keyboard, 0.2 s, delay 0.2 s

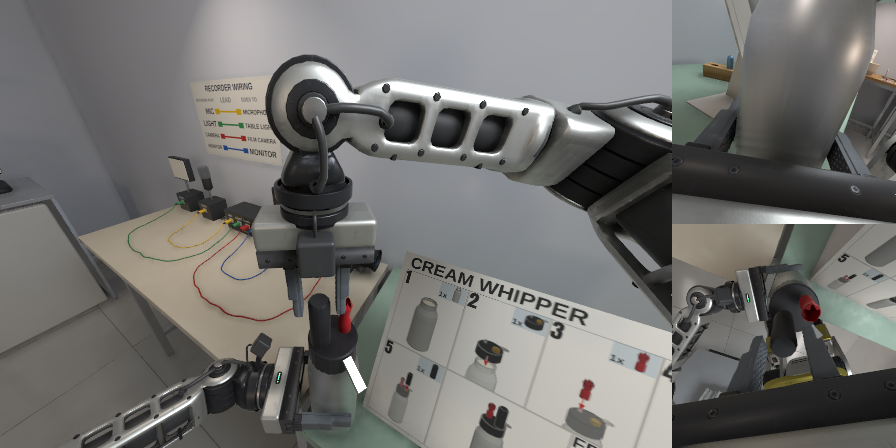R -20 211 195, 0 100 0, 100 0 8, 39. L 12 420 204, 100 -1 -3, -3 0 -100, 78. Base. Camera 500, 0 47 88, 100 0 0

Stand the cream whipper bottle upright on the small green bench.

R> e6 x11 L> x10
